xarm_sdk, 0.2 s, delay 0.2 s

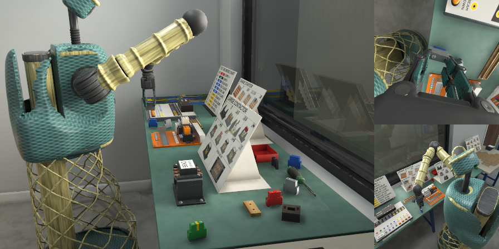R 434 132 147, 1 0 -100, 93 -36 1, 36. Base. Camera -171 -1756 565, 39 88 -27, 91 -41 -3
arm.set_servo_cartesian([433.5, 131.9, 146.8, 179.6, -0.1, 69.2])
arm.set_gripper_position(276)
base.move(0.0, 0.0, 0.0)

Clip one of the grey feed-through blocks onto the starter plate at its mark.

arm.set_servo_cartesian([413.6, 125.0, 141.2, 179.9, 0.3, 69.2])
arm.set_gripper_position(195)
